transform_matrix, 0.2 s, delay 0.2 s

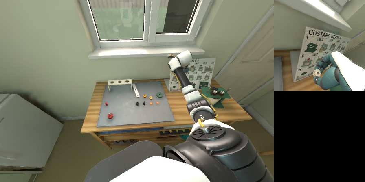R 467 -614 1063, -1 1 -100, 40 -91 -1, 12, tips 14 31 124, 24 59 125, 6 57 125, -10 43 56, -22 41 51. Base. Head -25 48. Camera 63 -42 1542, 60 -28 -75, -42 -91 0
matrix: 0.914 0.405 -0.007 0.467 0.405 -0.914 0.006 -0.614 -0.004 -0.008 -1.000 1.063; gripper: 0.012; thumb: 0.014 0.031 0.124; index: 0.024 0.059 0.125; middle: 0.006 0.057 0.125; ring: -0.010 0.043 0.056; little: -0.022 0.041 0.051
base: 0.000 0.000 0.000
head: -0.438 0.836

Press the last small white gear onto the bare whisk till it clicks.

matrix: 0.914 0.405 -0.007 0.468 0.405 -0.914 0.004 -0.612 -0.005 -0.007 -1.000 1.063; gripper: 0.000; thumb: 0.016 0.048 0.119; index: 0.022 0.050 0.122; middle: 0.005 0.050 0.121; little: -0.021 0.041 0.051
base: -0.022 -0.068 -0.114
